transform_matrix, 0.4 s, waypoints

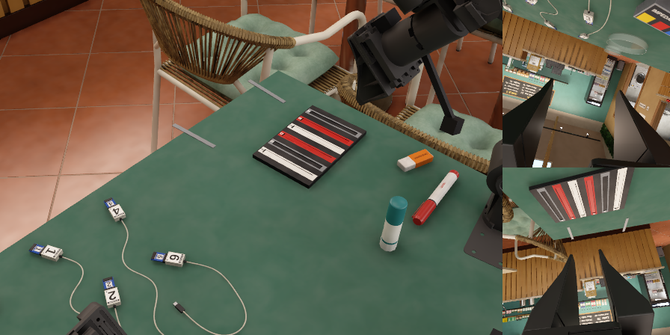R 307 -279 154, 68 -7 -73, 10 99 0, 30. L 354 303 129, 89 -16 -43, 11 98 -14, 75. Camera 53 431 701, 40 -60 -69, -83 -55 0
right matrix: -0.727 0.103 0.679 0.307 0.078 0.995 -0.068 -0.279 -0.683 0.003 -0.731 0.154; gripper: 0.030
left matrix: -0.447 0.108 0.888 0.354 -0.076 0.985 -0.158 0.303 -0.891 -0.138 -0.432 0.129; gripper: 0.075

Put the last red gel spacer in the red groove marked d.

done
